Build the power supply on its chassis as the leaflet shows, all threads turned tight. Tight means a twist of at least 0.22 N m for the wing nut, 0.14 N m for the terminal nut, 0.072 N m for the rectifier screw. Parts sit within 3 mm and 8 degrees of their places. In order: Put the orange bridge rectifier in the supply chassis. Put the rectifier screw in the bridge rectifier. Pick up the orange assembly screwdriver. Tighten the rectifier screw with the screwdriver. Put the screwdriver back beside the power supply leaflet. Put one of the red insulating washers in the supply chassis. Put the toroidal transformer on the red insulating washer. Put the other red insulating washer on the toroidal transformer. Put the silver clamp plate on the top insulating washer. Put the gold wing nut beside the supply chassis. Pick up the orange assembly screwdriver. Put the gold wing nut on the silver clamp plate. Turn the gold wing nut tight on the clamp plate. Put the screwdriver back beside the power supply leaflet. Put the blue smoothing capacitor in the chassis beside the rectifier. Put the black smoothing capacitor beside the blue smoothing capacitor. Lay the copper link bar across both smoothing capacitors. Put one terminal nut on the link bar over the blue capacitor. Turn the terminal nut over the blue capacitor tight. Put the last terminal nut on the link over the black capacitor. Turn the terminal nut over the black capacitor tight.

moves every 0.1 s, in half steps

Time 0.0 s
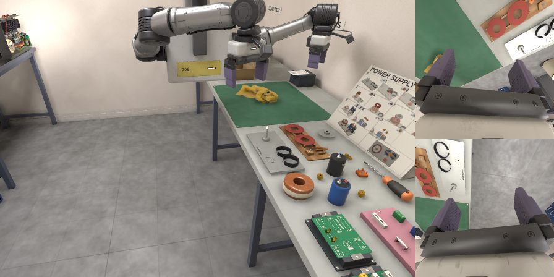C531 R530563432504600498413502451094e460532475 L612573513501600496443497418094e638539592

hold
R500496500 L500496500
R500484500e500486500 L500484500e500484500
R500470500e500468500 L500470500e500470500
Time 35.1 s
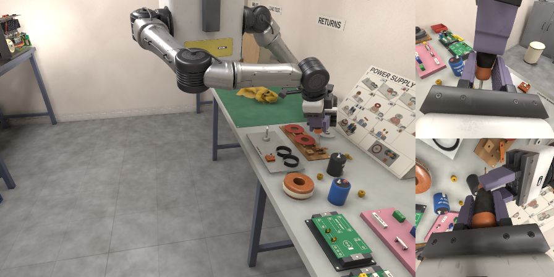C531 R591597438536591522540464584029e493554432 L593603439450501414416521549029e620603560

L500500500
hold
hold
hold
L500500500500500500517
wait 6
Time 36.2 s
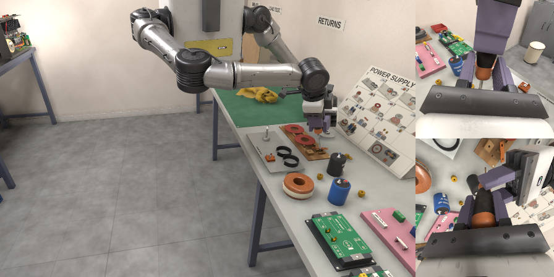C531 R591597438536591522540464584029e493554432 L593603438450501414416521549037e620603560

hold
hold
hold
L506500511
L518500533
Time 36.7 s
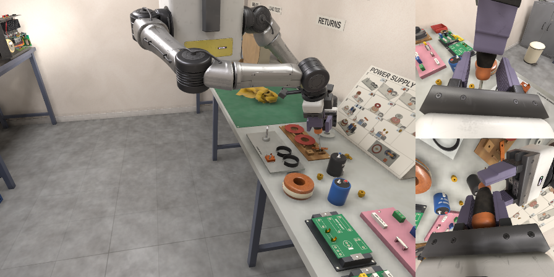C531 R591597437536591522540464584029e493554432 L593603439450501414416521549046e620603561

L532500555
L539500567
L535500561
L525500545
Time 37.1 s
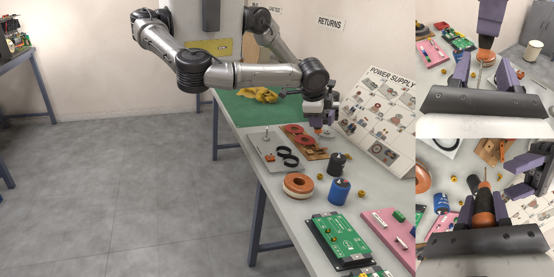C531 R591597438536591522540464584029e493554432 L600603451450501414416521549046e620601573

L516498527
hold
hold
hold
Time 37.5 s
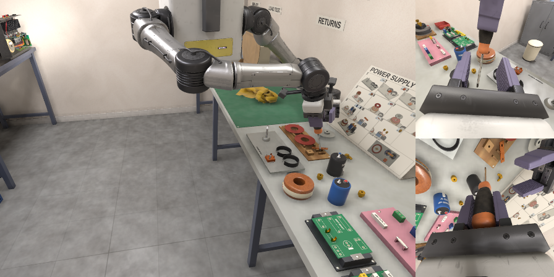C531 R591597438536591522540464584029e493554432 L602603455450501414416521549046e620600576

hold
hold
R477488507495496506500
R448476516487488514500
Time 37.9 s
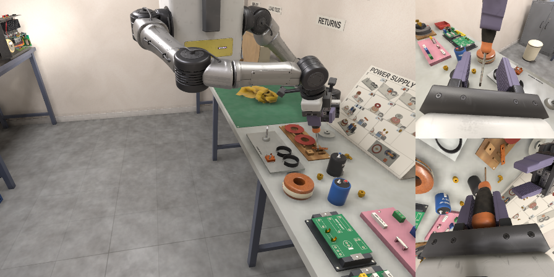C531 R588596439533592520539467586029e492553431 L602603455450501414416521549046e620600576

R409478524473476525500
R383488533466466535500
R380498534467466537500
R396504528476472533500
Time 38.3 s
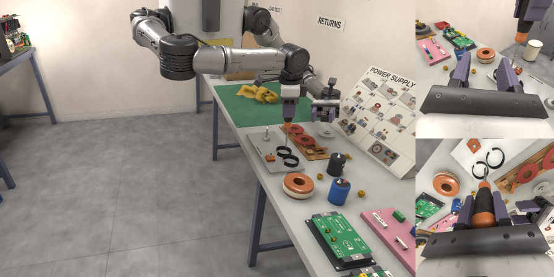C531 R566594445509600504524494597029e483543425 L602603455449501414416521550046e620600576

R427512519484482524500
R456516513491490514500
R480512506
R492504503499498502500
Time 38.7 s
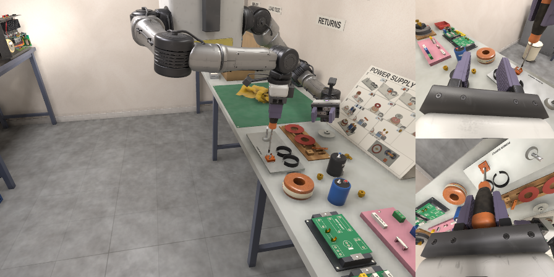C531 R558596447501600499518501598029e480541424 L602603455450501414416521549046e620600576

hold
hold
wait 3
R508504493
R514508489
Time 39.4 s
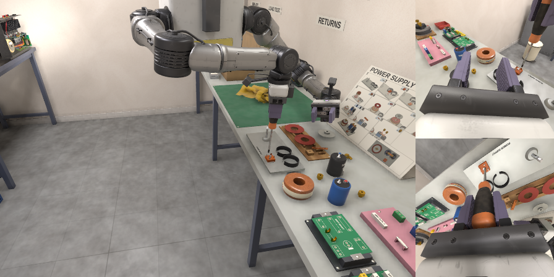C531 R558597447501600499517501599029e480541424 L602603455450501414416521549046e620600576

R511508490
R504506495
R500508500
R500510500
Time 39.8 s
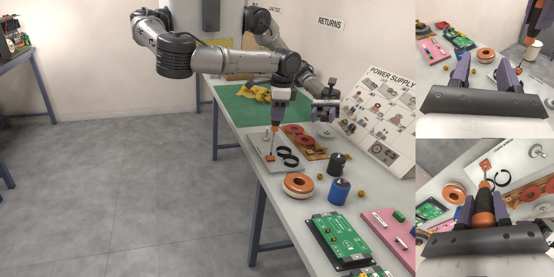C531 R560598446501600499517501599029e481542424 L602603455450501414416521549046e620600576

R500508500
R500508500500508500500
R500506500500546500500
R500506500498590499500e502500501
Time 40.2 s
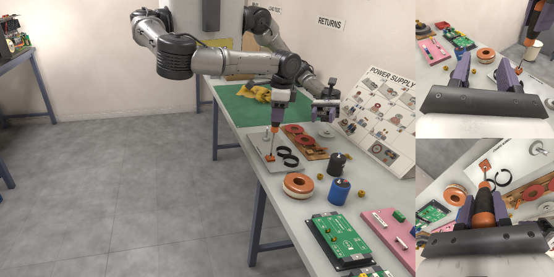C531 R560599446500600499529501596029e482543424 L602603455450501414416521549046e620600576

R500506500498614499500
R500506500500618500500
R500506500500618500500
R500504500498620499500
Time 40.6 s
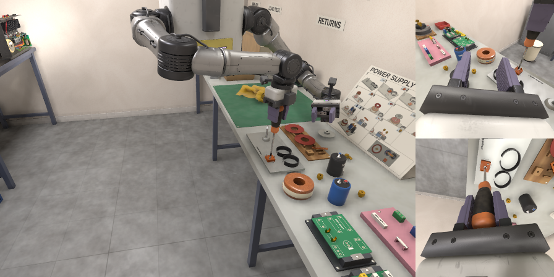C531 R560599446499600499589501545029e482543425 L602603455450501414416521549046e620600576

R498506499498620499500
R498506499500618500500
R498506499500618500500 L500500500
R500504500500618500500
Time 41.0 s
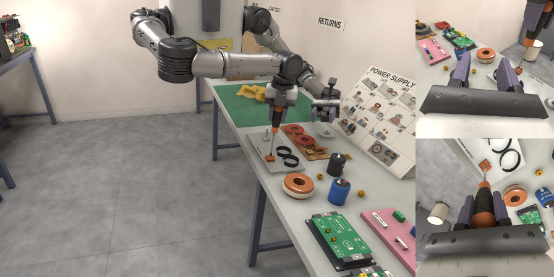C531 R560599446498600500593502464029e482545425 L602603455450501414416521549046e620600576

R500506500498620499500
R500506500498620499500
R500504500500620500500
R498504499500620500500
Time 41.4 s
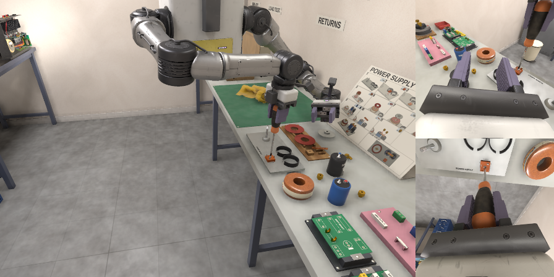C531 R560599446498600501535502406029e482547425 L602603455450501414416521549046e620601576

R497504501498618499500
R499506502498618499500
R500506500500618500500
R500504500500620500500
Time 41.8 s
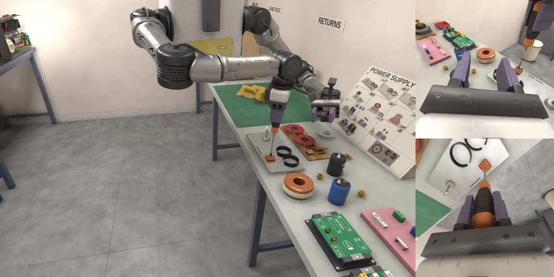C531 R560599446499600502454501411029e481549425 L602603455450501414416521549046e620600576

R500506500498620499500
R499506502498620499500
R500506500498618499500
R500506500500618500500
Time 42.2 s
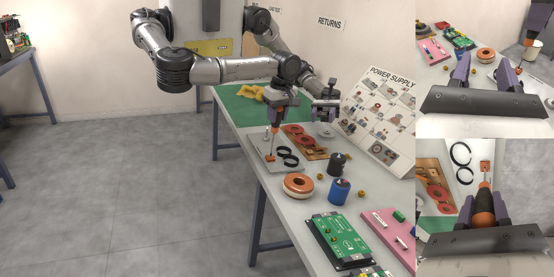C531 R560599446501600501403501475029e480552425 L602603455450501414416521549046e620600576

R500506500500618500500
R500506500498618499500
R500506500498618499500e497510501
R500506500498612499500
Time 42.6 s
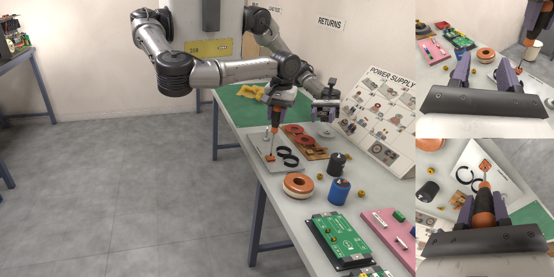C531 R560599446501600500416501555029e480554425 L602603455450501414416521549046e620601576

R500506500498574499500
R500504500498530499500
hold
hold
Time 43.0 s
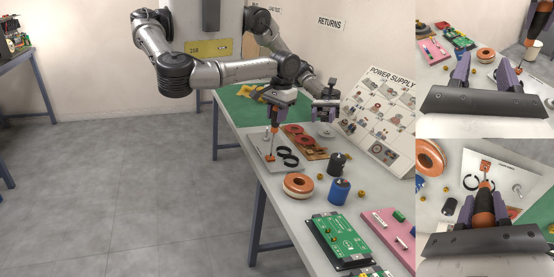C531 R560599446501600500438501579029e480555426 L602603455450501414416521549046e620601576

R498500499
R498496499
R501492498
R501490498500492500500
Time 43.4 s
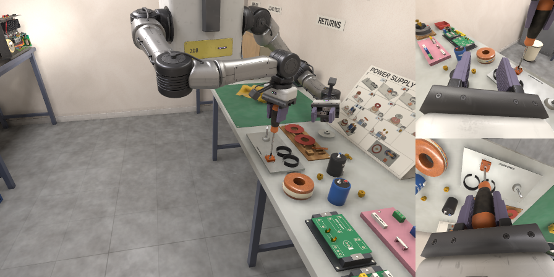C531 R560599446502600499438502578029e480555425 L602603455450501414416521549046e620601576

R500492500500452500500
R500498500500408500500
R500500500500384500500
R500500500500378500500
